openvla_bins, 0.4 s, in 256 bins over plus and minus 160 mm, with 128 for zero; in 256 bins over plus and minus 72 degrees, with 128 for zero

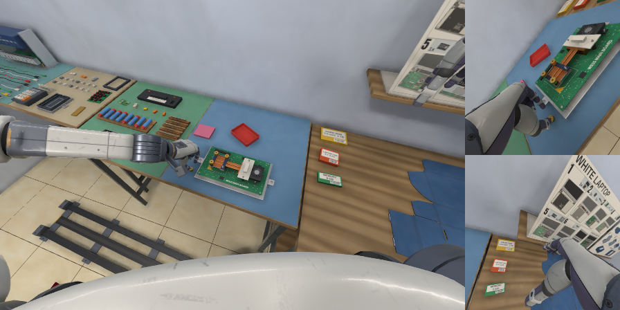R 416 -140 360, 0 59 81, 73 -55 40, 96, tips 15 -12 123, 21 106 124, 4 106 125, -13 107 122, -28 104 102. L -154 33 635, -5 55 83, -61 64 -46, 11, tips 15 -29 125, 15 -65 125, 6 -43 74, -10 -40 66, -22 -39 59. Base. Head -5 54. Camera 575, 0 -59 -81

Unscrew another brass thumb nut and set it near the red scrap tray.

128 128 128 128 128 128 255 128 128 128 128 128 128 128 128 128 128 128 128 128 128 128 187 105 113 174 130 185 32 128 129 128 127 127 128 128 128 128 128 128 128 128 128 128 128 128 128 128 128
